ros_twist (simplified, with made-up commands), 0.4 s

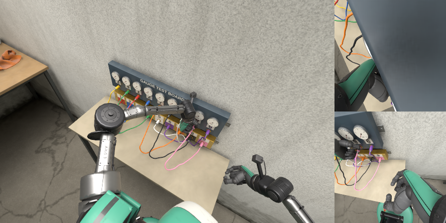R 403 -48 263, -32 66 -69, 87 -8 -48, 15, tips 17 26 106, 17 68 108, 7 44 74, -10 40 66, -21 39 59. L 588 159 217, 30 -66 -68, 3 -71 70, 1, tips 17 -36 105, 18 -60 106, 6 -46 62, -10 -44 56, -22 -42 51. Base. Camera 45 91 967, 58 26 -77, 50 -86 8

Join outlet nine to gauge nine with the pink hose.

right_twist: {linear: {x: 0.000, y: 0.000, z: 0.000}, angular: {x: 0.00, y: 0.00, z: 0.00}}
right_gripper: {position: 0.015}
right_thumb: {thumb_x: 0.000, thumb_y: 0.000, thumb_z: 0.000}
right_index: {index_x: 0.000, index_y: 0.000, index_z: 0.000}
right_middle: {middle_x: 0.000, middle_y: 0.000, middle_z: 0.000}
right_ring: {ring_x: 0.000, ring_y: 0.000, ring_z: 0.000}
right_little: {little_x: 0.000, little_y: 0.000, little_z: 0.000}
left_twist: {linear: {x: 0.022, y: -0.004, z: 0.008}, angular: {x: 0.00, y: 0.00, z: 0.00}}
left_gripper: {position: 0.000}
left_thumb: {thumb_x: 0.000, thumb_y: 0.000, thumb_z: 0.000}
left_index: {index_x: 0.000, index_y: 0.000, index_z: 0.000}
left_middle: {middle_x: 0.000, middle_y: 0.000, middle_z: 0.000}
left_ring: {ring_x: 0.000, ring_y: 0.000, ring_z: 0.000}
left_little: {little_x: 0.000, little_y: 0.000, little_z: 0.000}
cmd_vel: {linear: {x: 0.000, y: 0.000}, angular: {z: 0.000}}
